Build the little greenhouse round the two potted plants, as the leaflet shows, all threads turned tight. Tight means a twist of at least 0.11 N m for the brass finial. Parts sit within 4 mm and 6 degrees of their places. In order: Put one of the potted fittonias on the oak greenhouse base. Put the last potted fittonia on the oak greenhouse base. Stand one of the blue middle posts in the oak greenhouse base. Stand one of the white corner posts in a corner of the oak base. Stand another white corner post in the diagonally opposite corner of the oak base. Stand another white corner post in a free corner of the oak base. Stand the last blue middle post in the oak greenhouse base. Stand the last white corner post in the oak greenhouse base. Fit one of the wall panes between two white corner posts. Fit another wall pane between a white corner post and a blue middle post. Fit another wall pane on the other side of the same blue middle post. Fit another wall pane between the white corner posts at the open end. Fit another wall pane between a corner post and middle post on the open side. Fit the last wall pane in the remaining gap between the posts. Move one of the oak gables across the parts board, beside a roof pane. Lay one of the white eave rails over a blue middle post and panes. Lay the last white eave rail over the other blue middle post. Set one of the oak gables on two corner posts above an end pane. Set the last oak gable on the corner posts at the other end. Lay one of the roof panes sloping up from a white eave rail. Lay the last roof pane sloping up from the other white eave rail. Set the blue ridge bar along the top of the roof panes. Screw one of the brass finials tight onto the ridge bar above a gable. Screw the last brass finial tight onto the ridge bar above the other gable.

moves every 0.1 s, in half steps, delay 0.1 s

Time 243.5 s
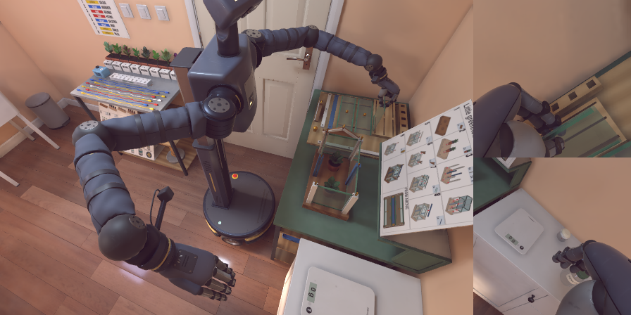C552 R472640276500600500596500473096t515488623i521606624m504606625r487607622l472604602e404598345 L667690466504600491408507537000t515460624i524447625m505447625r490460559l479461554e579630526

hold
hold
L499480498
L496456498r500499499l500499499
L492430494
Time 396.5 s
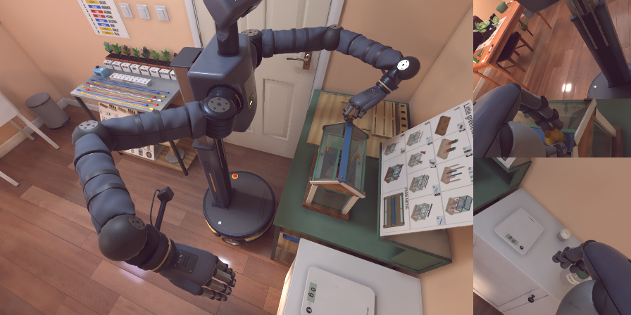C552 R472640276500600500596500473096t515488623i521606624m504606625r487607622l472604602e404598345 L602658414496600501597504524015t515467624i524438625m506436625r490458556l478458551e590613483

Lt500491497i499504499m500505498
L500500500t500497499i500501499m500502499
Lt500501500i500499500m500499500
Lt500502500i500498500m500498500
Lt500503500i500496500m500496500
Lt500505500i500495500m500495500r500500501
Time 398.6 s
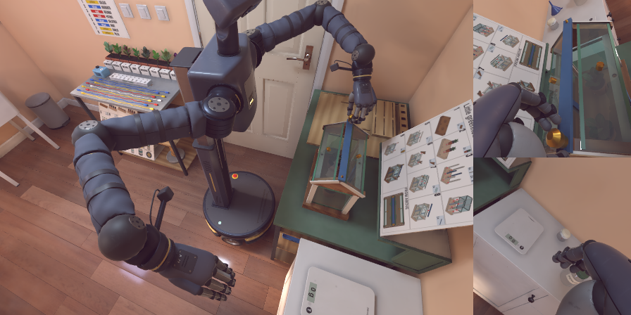C552 R472640276500600500596500473096t515488623i521606624m504606625r487607622l472604602e404598345 L602659414499600496488503599032t514477625i524430625m506430625r490459566l479461560e584601516

L499498498500434500500e492460491
L499500498500432500500e500484487
L502500499500428500500
L502498499499422498500
L500498497499416498500
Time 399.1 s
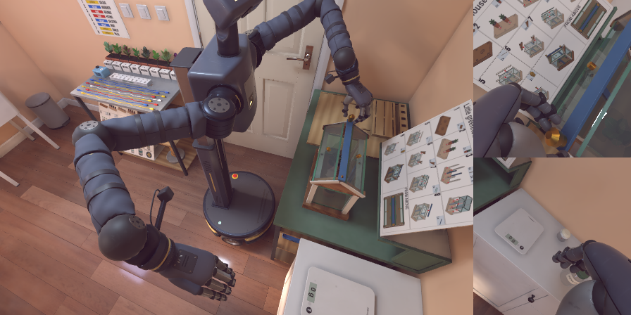C552 R472640277500600500596500473096t515488623i521606624m504606625r487607622l472604602e404598345 L602659414501600497431503573032t514477625i524430625m506430625r490459566l479461560e582592514

L500500497500406500500e516480419
L500500497500398500500
L502500496502394499500e510484390
L500502497503394500500
L500500500503396500500e500498396
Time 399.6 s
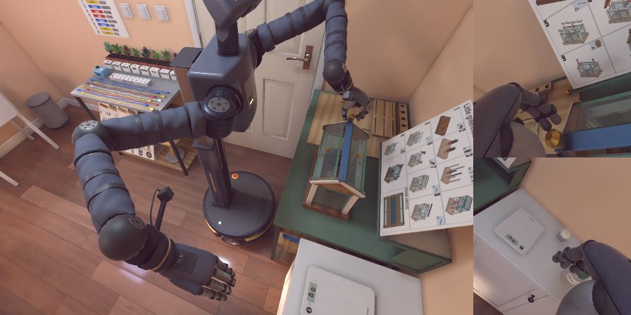C552 R472640276500600500596500473096t515488623i521606624m504606625r487607622l472604602e404598345 L602658414504600497400504501032t514477625i524430625m506430625r490459566l479461560e585588493

L498500501501396502500t501494500i500507500m500508500
L498500501501396502500i500510500m500510500e494512414
L498502501501414502500t500494500i500505500m500505500e488498429
L499502498501454502500t500495500i500505500m500504500
Lt500499499i500501500m500502499
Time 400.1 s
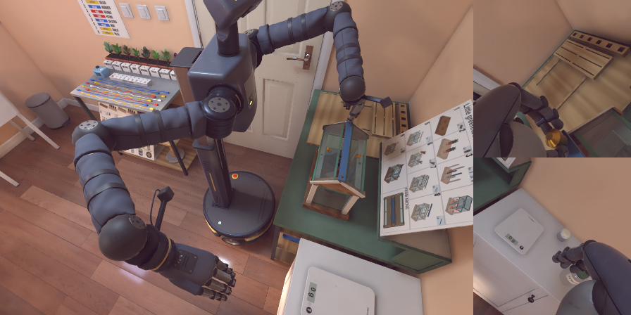C552 R472640276500600500596500473096t515488623i521606624m504606625r487607622l472604602e404598345 L603658414504600502441504419019t515471625i524438625m506437626r490459566l479461560e584589470

L498500501t501494498i499503499m500505498r500500499l500500499
L500500503500520500500t501488496i499505498m500508497r500500497l500500497
L501500502500562500500t501483495i499507498m500509497e499480540
L498500501500594500500m500509496r500500497
L497500503500606500500t500487496r500500497l501500498
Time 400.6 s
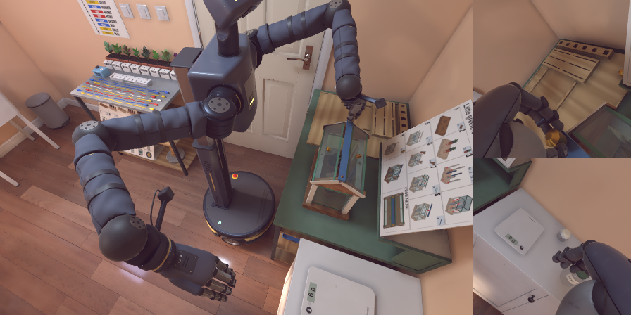C552 R472640276500600500596500473096t515488623i521606624m504606625r487607622l472604602e404598345 L603659414504600501421504439015t516469624i524441625m506438626r490460563l479461557e584587472

L497500503500608500500t500485495i499506498l501499498
L500500503500608500500r500500497l500499498
L501500502498606501500r500500497l500500498
L500500503498606501500l500500498e490522610
L500500503498602501500r499499497l500500498
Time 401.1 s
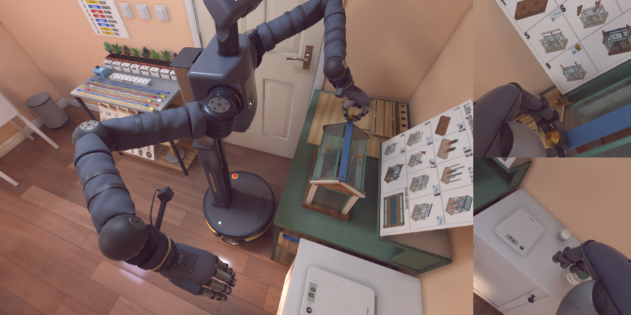C552 R472640276500600500596500473096t515488623i521606624m504606625r487607622l472604602e404598345 L602659414503600498406503533014t516469624i524441625m506438625r491460559l479460554e584587498

L500500503498588501500
L501500502498578501500e489514546
L503500500498572501500t499486496r500499499l500499499
L503500500498568501500
L503500500498566501500
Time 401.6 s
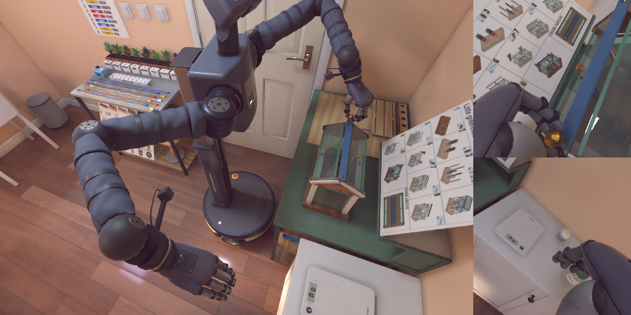C552 R472640276500600500596500473096t515488623i521606624m504606625r487607622l472604602e404598345 L602659414500600497455503589014t516469624i524441625m506438625r490459557l478459552e582591515

L503500500498566501500t499485495r500498499l500499499e510538502
L503500500498570501500
L500500500500576500500
L500500500500584500500
L502500499500594500500e524544438
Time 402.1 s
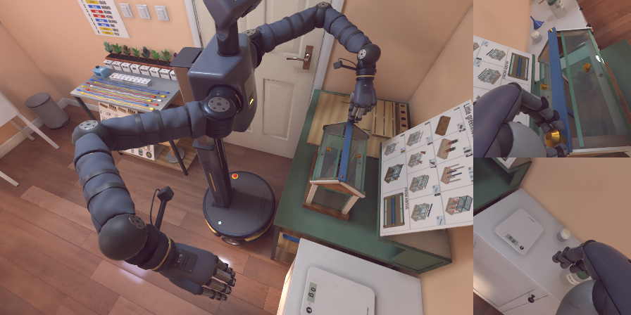C552 R472640277500600500596500473096t515488623i521606624m504606625r487607622l472604602e404598345 L602659414497600497519503598014t516469624i524441625m506438625r490457556l478458551e585603514

L502500499500604500500
L502500499500608500500e523522396
L502500499500608500500
L500500497500608500500e505498384
L499500498502588499500
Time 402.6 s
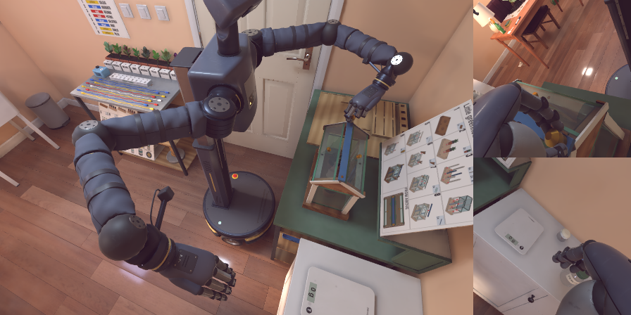C552 R472640276500600500596500473096t515488623i521606624m504606625r487607622l472604602e404598345 L602659414495600499591504541014t516469624i524441625m506438625r490457556l478458551e590612492

L500498500504548499500
hold
L500500503502502499500t499488497i499504499m499508497
Lt498491497i499503499m499507497
hold
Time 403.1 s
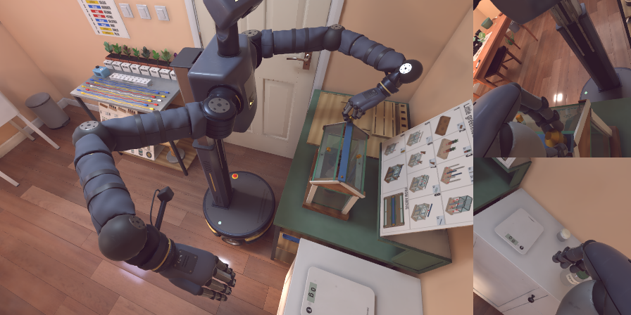C552 R472640277500600500596500473096t515488623i521606624m504606625r487607622l472604602e404599345 L602659414496600501599504511015t515469624i524441625m506438625r490457556l478458551e590611479

hold
Lt499492498i500503499m500506498
Lt500497500i500501500m500502500
Lt500501500i500499500m500499500
Lt500502500i500498500m500498500
Lt500503500i500496500m500497500
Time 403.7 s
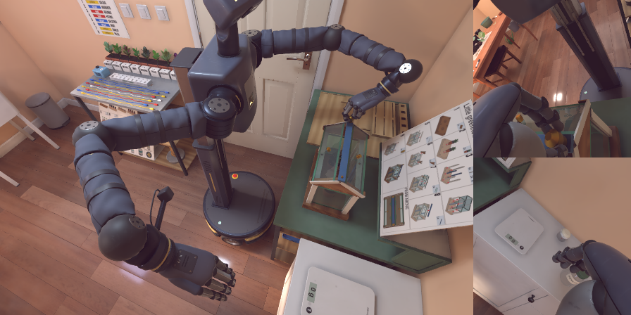C552 R472640276500600500596500473096t515488623i521606624m504606625r487607622l472604602e404599345 L602659414496600502599504511016t515470624i524441625m506438626r490457556l478458551e590611479

Lt500504500i500495500m500496500
Lt500506500i500492500m500494499r500501502l500501501
Li500493500r500502506l501503503
Lt500502500r500502504l501502506
Lm501499500r500502506l501501504
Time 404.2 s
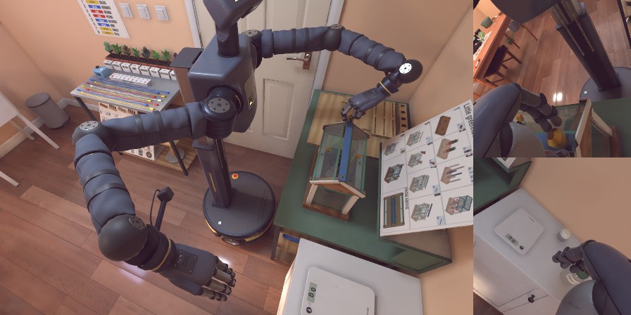C552 R472640276500600500596500473096t515488623i521606624m504606625r487607622l472604602e404599345 L602659414496600502599504511030t515477624i524432625m506431625r490458558l478459552e590611479

L501500502500496500500r500501505l500500502
L501500502500462500500r500501505l500500502
L500500500500424500500r500500502e501502582
L498500504499404498500r500500501
L499498506499398498500l500500502e488488611
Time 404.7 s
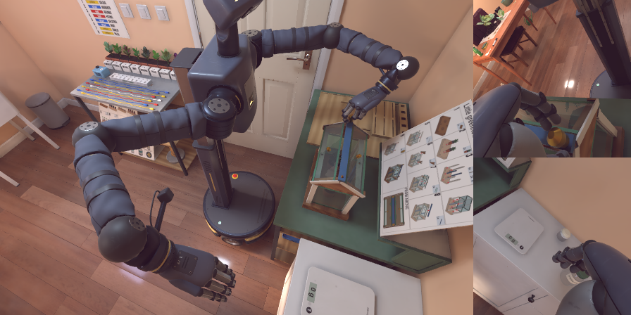C552 R472640276500600500596500473096t515488623i521606624m504606625r487607622l472604602e404598345 L602659414496600501593503538032t515477624i524430625m507430625r490460565l478460557e590612487

L498498504498398501500r500500501
L497498500498398501500e476470593
L497500497499402498500
L499498498499406498500e472438557
L497498500497416500500e474426532
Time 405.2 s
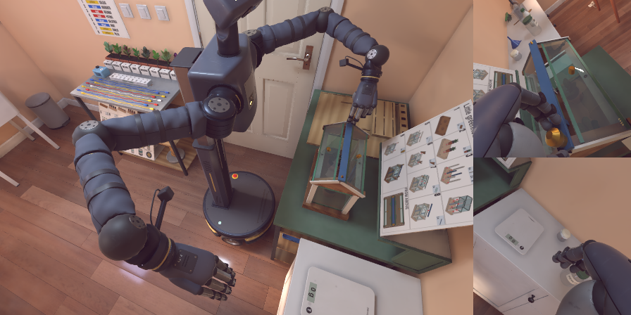C552 R472640277500600500596500473096t515488623i521606624m504606625r487607622l472604602e404598345 L602659414497600498534503594032t515477624i524430625m507430625r490460566l478460559e586605511

L497498500497430500500
L498498501499438498500
L500500500500440500500
L499500498500440500500e495474488
L499500498500440500500e508512491
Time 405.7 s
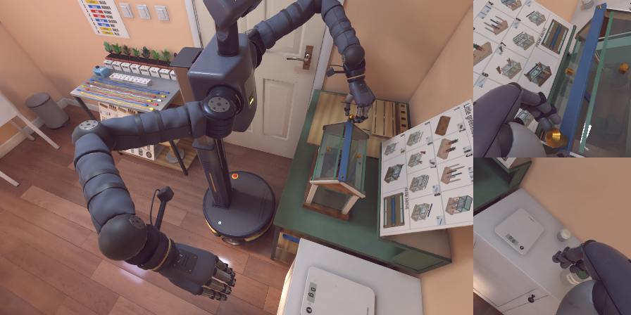C552 R472640276500600500596500473096t515488623i521606624m504606625r487607622l472604602e404598345 L602659414500600496461503592032t515477624i524430625m507430625r490460566l478460559e580587514

L502498499499436498500
L503500500500424500500
L500498497500410500500
L499500496500402500500e513478412
L499500496502400499500
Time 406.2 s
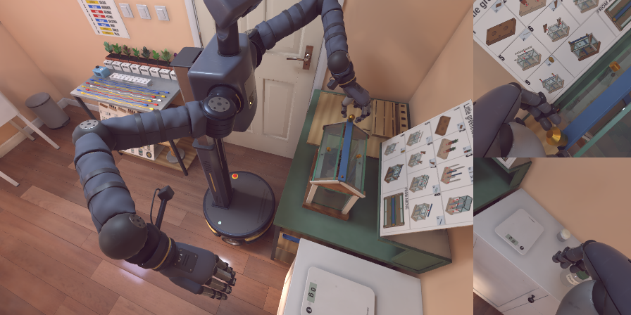C552 R472640277500600500596500473096t515488623i521606624m504606625r487607622l472604602e404598345 L602659414502600496412503548032t515477624i524430625m507430625r490460566l478460559e583587506

L502500499502398499500e506484394
L502500499502398499500
L500500500501398502500e498504400
L500500500501398502500t500497500i500502500m500503500
L500500500501398502500t500489500i500510500m500510500
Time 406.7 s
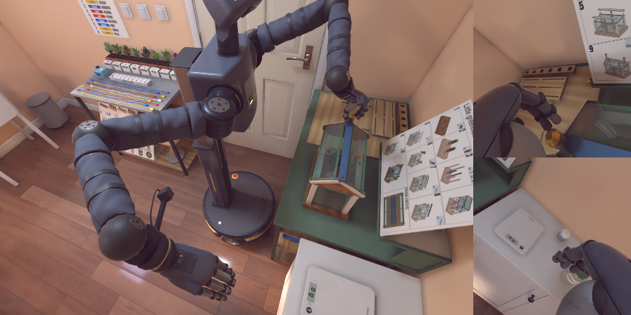C552 R472640276500600500596500473096t515488623i521606624m504606625r487607622l472604602e404598345 L602658414504600499409504458032t515477624i524430625m507430625r490460566l478460559e584585479

L499502498501404502500t500496500i500501500m500501500r500500499e489506426
L497502500501438502500t500499500i500501500m500501500r499500500
L500498500502476499500t500501500i500502500m500501500e491490479
Lt501494499i500505500m499506499r500500499l501500500
L500498503500506500500t501487497i499508499m499508498r500500497l501500498
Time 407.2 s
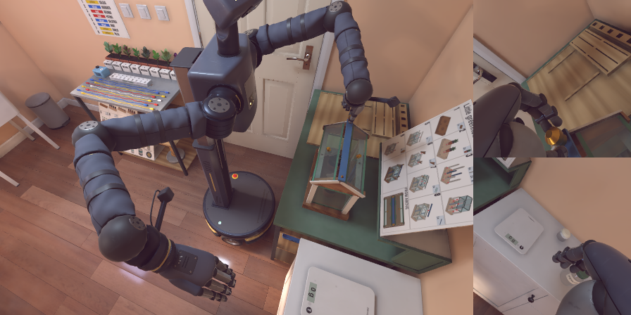C552 R472640276500600500596500473096t515488623i521606624m504606625r487607622l472604602e404598345 L602659414504600503454504411023t515472624i524434625m507434625r490460566l478460559e582587465

L500500500500540503500t502483495i499507498m499508497
L500502500498580501500t501485495r500500497l501500497
L498500501500602500500i499507498m500509497r500500497
L498500504500608500500t500486496l501500498
L500500503500608500500r500500497l500500498
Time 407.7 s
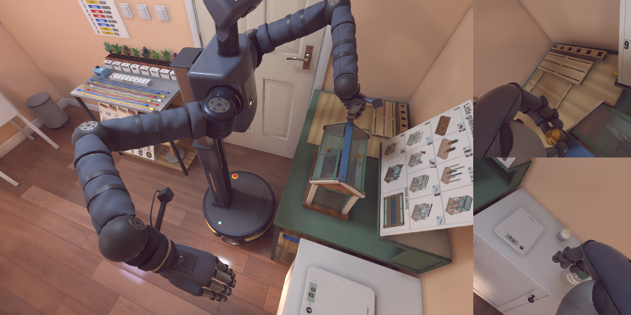C552 R472640276500600500596500473096t515488623i521606624m504606625r487607622l472604602e404598345 L602659414504600501417504444015t516467623i524438625m506437625r490460562l479460556e583583474

L498500501500606500500l500500498
L498502501498606501500e495510610
L500502503498606501500t499485495m500508497r500499497l500499498
L500502503498598501500
L501502502498588501500e487516573
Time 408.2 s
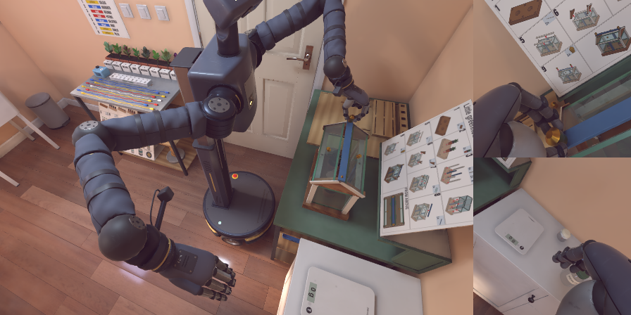C552 R472640276500600500596500473096t515488623i521606624m504606625r487607622l472604602e404598345 L602659414503600497408504539015t516468624i524439625m506438625r490460559l479460553e583585502

L501502502500580503500r500499499l500499498
L503502500500572503500
L503502500498566501500
L503502500497562500500r500499499e508548519
L503502500500564500500e517578514
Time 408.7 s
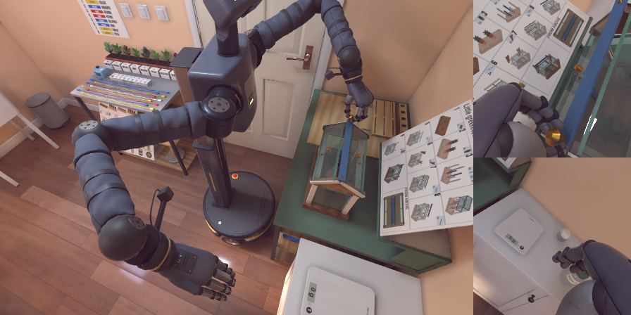C552 R472640276500600500596500473096t515488623i521606624m504606625r487607622l472604602e404598345 L602659414499600496457503590015t516468624i524439625m506438625r490459557l478458551e581589514

L501502502500568500500e519588505
L501502502498572501500
L501502502500580500500
L502502499500590500500
L500502497500600500500t498486496r499499500e524534423
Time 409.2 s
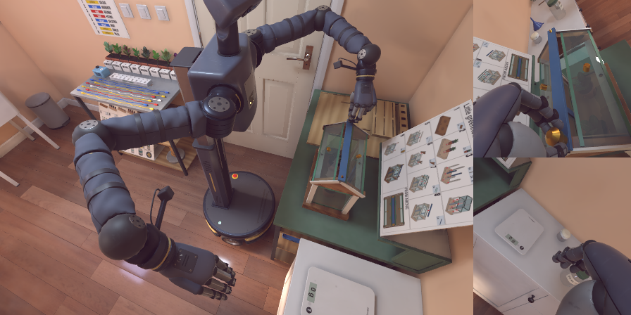C552 R472640277500600500596500473096t515488623i521606624m504606625r487607622l472604602e404598345 L602659415497600497520504598015t516468624i524439625m506438625r490458556l478458551e585608513

L500502497500606500500
L502502499502608499500
L500502500503608500500e511504382
L499500498503580500500
L499500498503538500500
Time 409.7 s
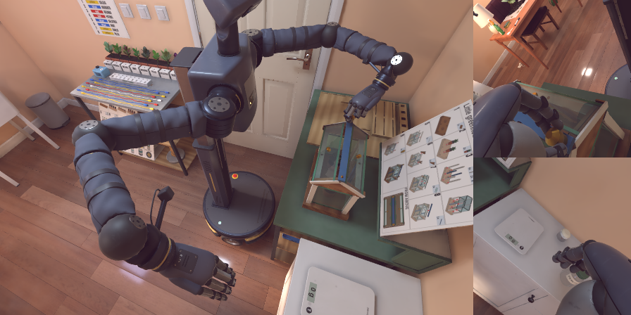C552 R472640277500600500596500473096t515488623i521606624m504606625r487607622l472604602e404598345 L602659415496600499592504540015t515468624i524439625m506438625r490457556l478458551e590614489

hold
hold
hold
hold
hold
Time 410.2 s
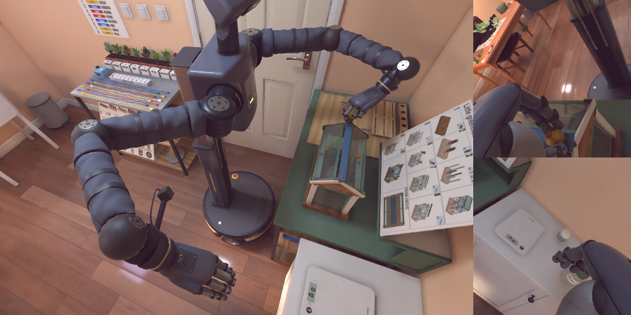C552 R472640277500600500596500473096t515488623i521606624m504606625r487607622l472604602e404598345 L602659415495600501597504524015t515468624i524439625m506438625r490457556l478458551e590614483

Lt499490497i499504499m500506498
Lt500497499i500501499m500502499
Lt500501500i500499500m500499500
Lt500502500i500498500m500498500
Lt500503500i500496500m500496500
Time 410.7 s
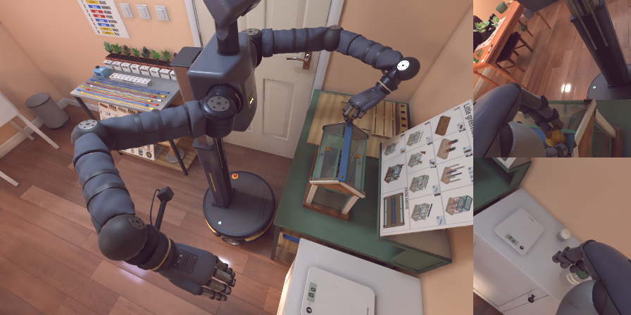C552 R472640277500600500596500473096t515488623i521606624m504606625r487607622l472604602e404598345 L602659414496600501597504524017t515469624i524438625m506437625r490457556l478458551e590614483

Lt500504500i500495500m500495500
Lt500506500i500494500m500494500r500502504l500501501
Li500495500m500496500r500501504l501502505
Lr500502507l500501504
Lt500501500l501501506
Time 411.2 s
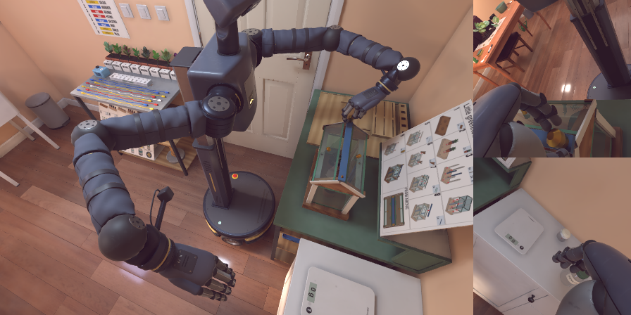C552 R472640276500600500596500473096t515488623i521606624m504606625r487607622l472604602e404598345 L602659414495600501597504524030t515476624i524431625m506430625r490459559l478460552e590614483

L500500500500490500500r500501505
L500500500499454498500r500500502l501501504e499498552
L500500503499416498500r500500502l500500502
L499500506500398500500e488490608
L498498504500396500500
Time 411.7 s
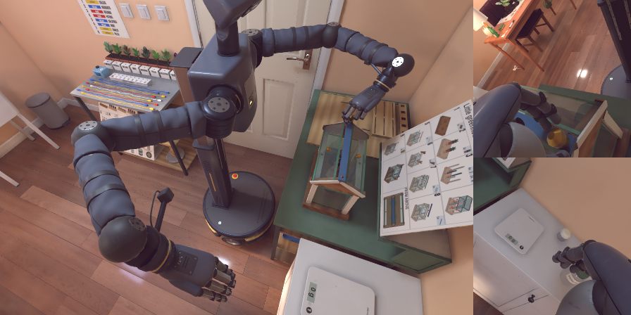C552 R472640276500600500596500473096t515488623i521606624m504606625r487607622l472604602e404598345 L602659414496600500584503554032t515477624i524430625m506429625r490460565l479461559e590614493

L498498501499396498500
L499496498497398500500e474462581
L497498497497410500500e475442557
L497498500497422500500
L498500501499428498500
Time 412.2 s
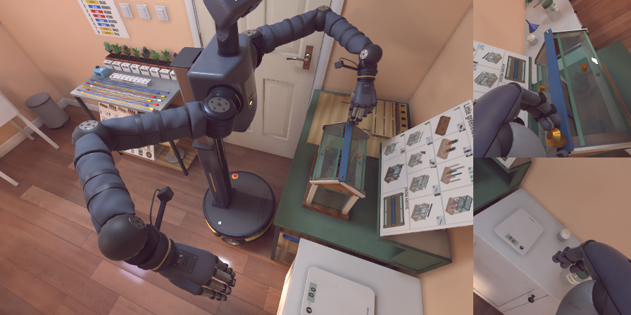C552 R472640276500600500596500473096t515488623i521606624m504606625r487607622l472604602e404598345 L602659414498600497508503600032t515477624i524430625m506429625r490460566l478461559e585605514

L500498500499432498500e484436500
L499498498500434500500
L499500498500434500500e500480487
L499500498500428500500
L502498499499422498500
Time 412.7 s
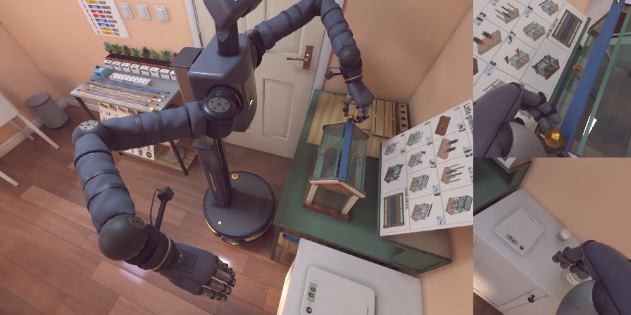C552 R472640276500600500596500473096t515488623i521606624m504606625r487607622l472604602e404598345 L602659414500600497448503585032t515477624i524430625m506429625r490460566l478461559e582592515

L503498497499414498500
L500500497500406500500
L500500497500398500500e514480400
L500500497502396499500
L500500497503396500500e505488390
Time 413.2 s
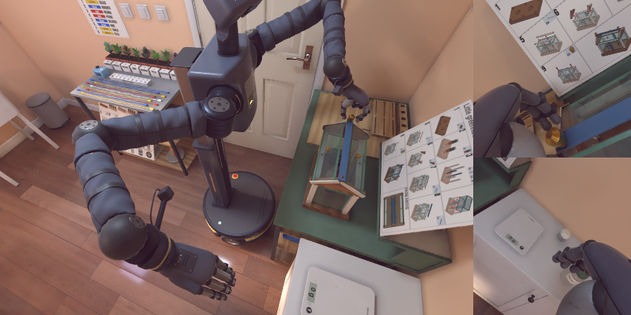C552 R472640277500600500596500473096t515488623i521606624m504606625r487607622l472604602e404598345 L602659414503600496402504520032t515477624i524430625m506429625r490460566l478461559e585589498

L500500500501394502500
L500500500503394500500t500493500i500506500m500508500
L500500500503396500500t500499500i500501501m500501500e494514411
L500500500501416502500t501493499i500502500m500503499r500500499l501500499e485494429
L499500498501454502500t500496500i500505500m500506500r501500500l501500500
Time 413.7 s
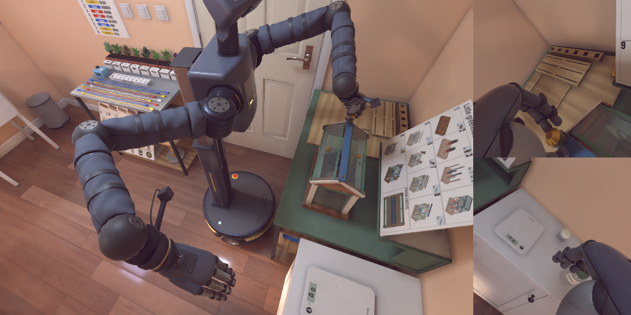C552 R472640276500600500596500473096t515488623i521606624m504606625r487607622l472604602e404598345 L602659414505600501427504431025t515473624i524433625m506434626r490460566l478461559e585590473

Lm500505500
L497500503i500505500m500505500r500500501
L500500503500522500500i500501500m500502499
L501502502500562500500t501492498i499502499m500504498r500500498l500500499e502480540
L498502501500594500500t501486495i499505498m500507497r500500497l500500497
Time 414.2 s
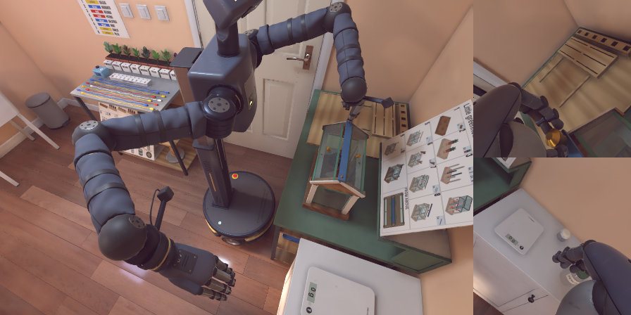C552 R472640277500600500596500473096t515488623i521606624m504606625r487607622l472604602e404598345 L602659414504600502438504422018t515471624i524438625m506437626r490460566l479461559e584589469

L497500503498606501500t501484495i499506498m500507497
L498500504498608501500t500485495i499508498m500508497r500500497l501500497
L500500503500606500500r500500497
L501500502500606500500l501499498
L500500500498608501500r500500497l500500498e488522608
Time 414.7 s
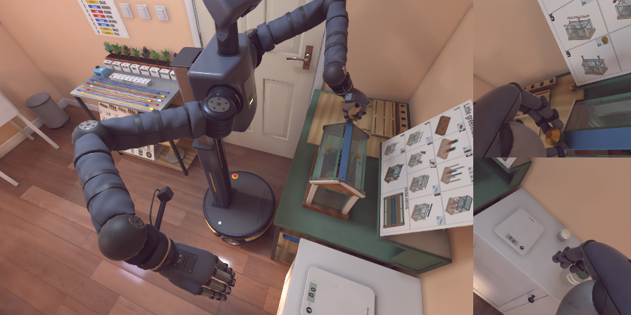C552 R472640277500600500596500473096t515488623i521606624m504606625r487607622l472604602e404598345 L602659414504600498400504504015t516468624i524439625m506438625r490460562l479461556e585586492

L498500501498602501500
L500500503498590501500t499485495r500500497l500500498
L501500502498580501500
L503500500498574501500
L503500500498568501500r499499499l500499499
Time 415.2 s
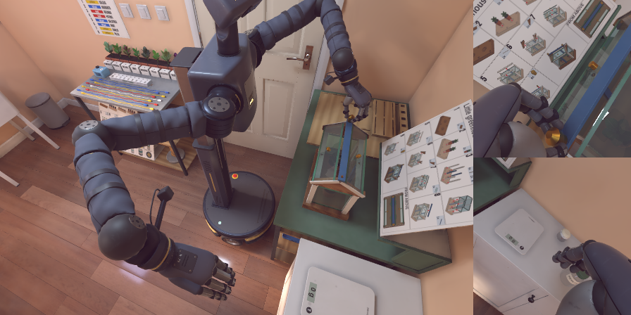C552 R472640277500600500596500473096t515488623i521606624m504606625r487607622l472604602e404598345 L602659414501600497440503580015t516468624i524439625m506438625r491460558l479460553e582592514

L503500500498564501500e504524507
L503500500500566500500
L501500502500572500500r500499499l500499499
L500500500498576501500e519554476
L500500500498584501500
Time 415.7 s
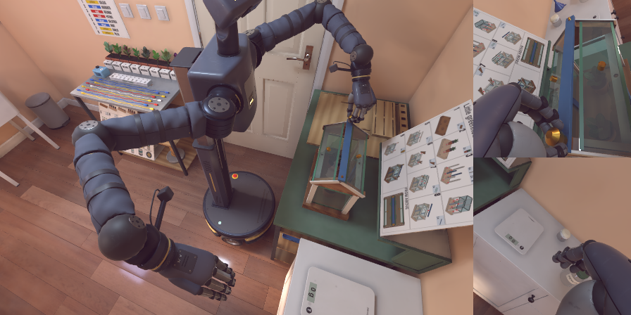C552 R472640277500600500596500473096t515488623i521606624m504606625r487607622l472604602e404598345 L602659414498600497498503600015t516468624i524439625m506438625r490459557l478459552e584601515

L500500500500596500500r500498499
L500500500500606500500e525530411
L500500497500608500500
L500500497500608500500
L500500500502608499500e507500383
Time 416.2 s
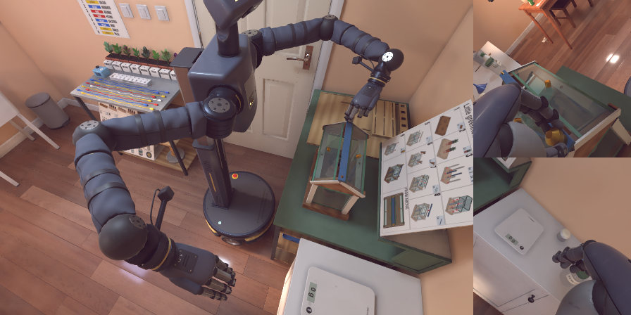C552 R472640277500600500596500473096t515488623i521606624m504606625r487607622l472604602e404599345 L602659414496600499576504564015t516468624i524439625m506438625r490457556l478458551e590611497

L500498500502586499500
L500498500502542499500
L500500500502512499500
hold
L500498503
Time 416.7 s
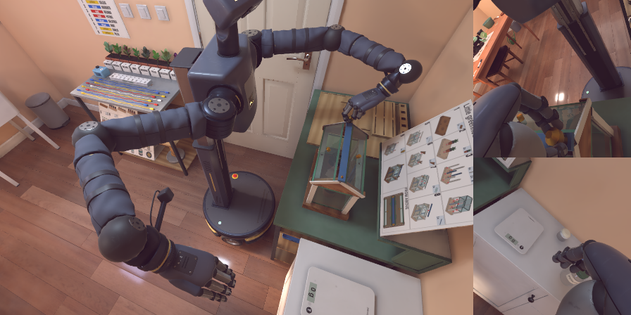C552 R472640276500600500596500473096t515488623i521606624m504606625r487607622l472604602e404598345 L602659414495600501599505511015t516468624i524439625m506438625r490457556l478458551e590612479

hold
hold
hold
hold
hold
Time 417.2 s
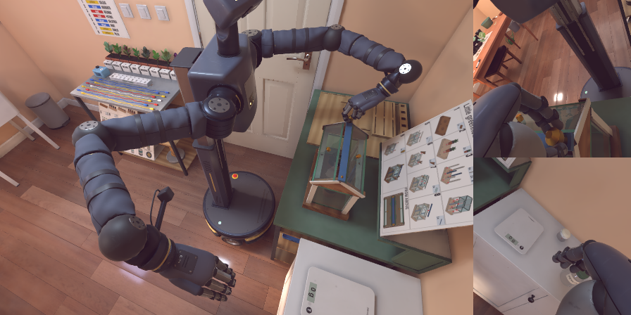C552 R472640276500600500596500473096t515488623i521606624m504606625r487607622l472604602e404598345 L602659414496600501599504511015t516468624i524439625m506438625r490457556l478458551e590612479

Lt499492498i499503499m500504499
Lt501500500i500501500m500501500
Lt500502500i500498500m500499500
L500500500t500502500i500497500m500497500
Lt500503500i500496500m500496500
Lt499506500i500493500m500494500r500501502l500501501
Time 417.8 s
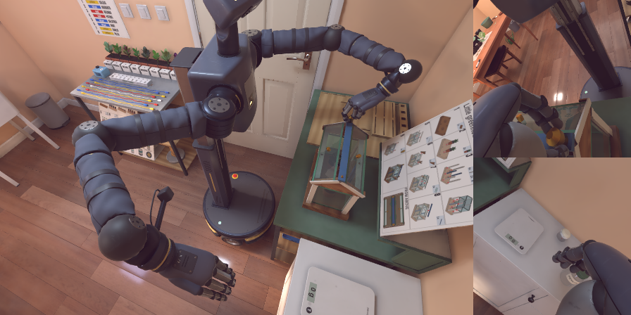C552 R472640276500600500596500473096t515488623i521606624m504606625r487607622l472604602e404598345 L602659414496600501599504511020t516471624i524436625m506436625r490457556l478458551e590611479

Lm500495500r500503503l501503503
Lt499503500r500502506l500502505
Lr500501504
Ll500500502
L500500500500478500500r500500502l501500502
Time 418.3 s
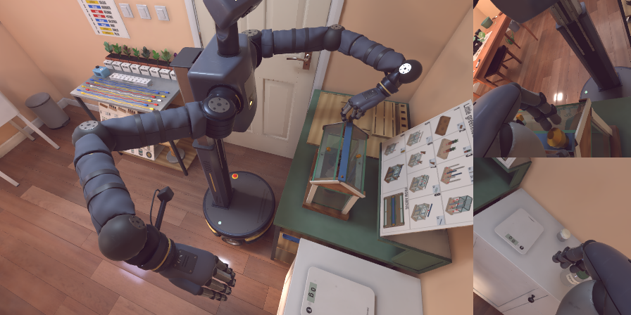C552 R472640276500600500596500473096t515488623i521606624m504606625r487607622l472604602e404598345 L602659414496600501599504511031t515476624i524430625m506430625r490459561l478461556e590612479

L500500503502438499500
L501500504500410500500r500500502e499498597
L499500506498400501500r500500502l500500502
L498498504498400501500r500500502e484482604
L497500500499400498500r500500502l500500502
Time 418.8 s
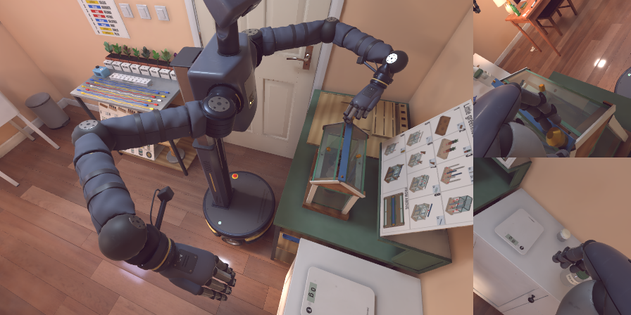C552 R472640277500600500596500473096t515488623i521606624m504606625r487607622l472604602e404598345 L602659415496600499571503570031t515476624i524430625m506430625r490459564l479461558e590611496

L497498497499402498500
L497498500497404500500e474452563
L498498501497412500500e473428540
L498498501497426500500
L497498500499436498500
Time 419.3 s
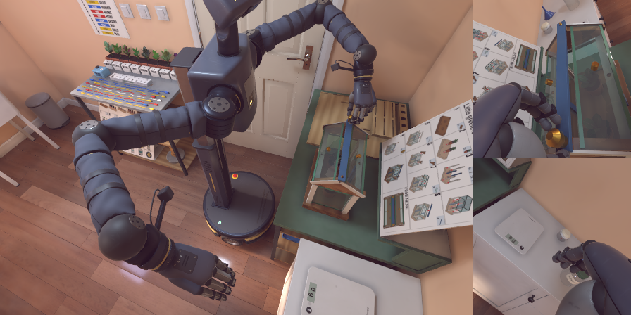C552 R472640277500600500596500473096t515488623i521606624m504606625r487607622l472604602e404598345 L602659414498600496494503600031t515476624i524430625m506430625r490459566l479461559e584600515

L499500498500438500500
L499500498501440502500e491460486
L499500498500440500500e504500492
L500500500500438500500e514530491
L503500500500426500500e521536478
